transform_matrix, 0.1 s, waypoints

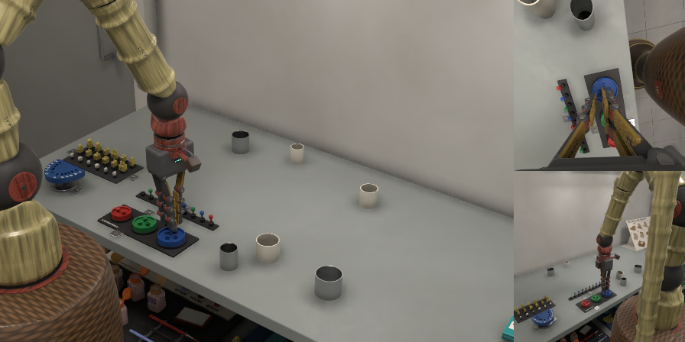R 391 -65 54, -1 0 -100, -98 21 1, 12. Base. Camera -763 -1096 1063, 71 50 -50, 58 -82 0
matrix: -0.207 -0.978 -0.012 0.391 -0.978 0.207 0.000 -0.065 0.003 0.012 -1.000 0.054; gripper: 0.012
base: 0.000 0.000 0.000

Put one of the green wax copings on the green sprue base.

matrix: -0.208 -0.978 -0.007 0.394 -0.978 0.208 -0.007 -0.059 0.008 0.005 -1.000 0.070; gripper: 0.017
base: 0.001 0.000 0.000
